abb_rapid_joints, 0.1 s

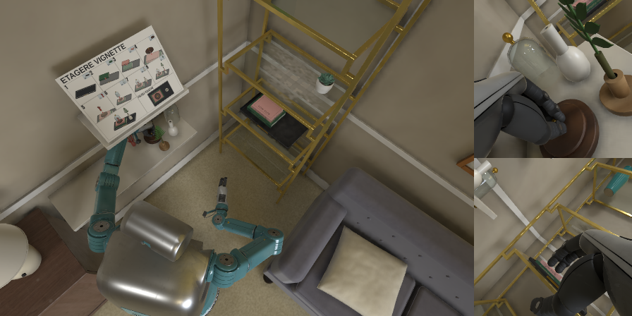R joints 61 42 -99 117 -43 -77 105, 532 -118 787, 72 9 -68, 68 9 73, 53, tips 15 13 124, 21 80 125, 4 81 125. L joints 68 31 -20 53 55 -67 -25, 708 358 835, 6 -8 -99, -94 34 -8, 0, tips 15 -39 124, 21 -53 125, 4 -54 125. Torso joints 207. Base. Camera 33 -247 2169, 44 6 -89, 25 -97 5
T_ROB_R: MoveAbsJ [61.3,41.5,-99.3,117.1,-43.2,-76.5,104.5], vmax, fine, tool0;
T_ROB_R: g_MoveTo 52.8;
T_ROB_R: Set_thumb [15.0,12.8,124.0];
T_ROB_R: Set_index [21.4,80.4,125.0];
T_ROB_R: Set_middle [3.8,80.7,124.9];
T_ROB_L: MoveAbsJ [67.7,30.8,-20.0,53.1,55.0,-66.9,-24.7], vmax, fine, tool0;
T_ROB_L: g_MoveTo 0.0;
T_ROB_L: Set_thumb [15.3,-39.2,124.0];
T_ROB_L: Set_index [21.3,-52.6,124.8];
T_ROB_L: Set_middle [3.9,-53.7,124.9];
Set_torso [207.4];
Set_base [0.0,0.0,0.0];

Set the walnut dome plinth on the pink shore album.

T_ROB_R: g_MoveTo 53.1;
T_ROB_R: Set_thumb [14.9,13.1,124.0];
T_ROB_R: Set_index [21.3,80.5,125.5];
T_ROB_R: Set_middle [3.9,80.7,124.9];
T_ROB_L: MoveAbsJ [67.9,31.0,-20.0,53.5,55.0,-67.3,-24.4], vmax, fine, tool0;
T_ROB_L: Set_thumb [15.3,-42.7,122.9];
T_ROB_L: Set_index [21.1,-49.2,124.2];
T_ROB_L: Set_middle [4.0,-52.3,124.3];
Set_base [0.0,-0.1,0.0];
